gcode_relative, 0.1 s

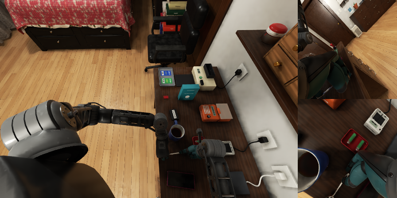R 405 27 33, -64 33 -70, 62 -32 -72, 12, tips 15 28 124, 15 65 125, 6 44 74, -10 40 66. L 298 82 16, 7 -24 -97, 56 81 -16, 0, tips 21 -44 81, 17 -47 124, 6 -44 74, -10 -40 66. Base. Camera 195 56 789, 26 42 -87, 85 -53 0

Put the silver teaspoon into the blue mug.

T1 G91 G1 X-2.2 Y0.3 Z2.1 A0.0 B0.0 C0.0 S7.9
T1 M100 (thumb) -0.3 5.0 -0.6
T1 M100 (index) 0.3 -4.2 -0.3
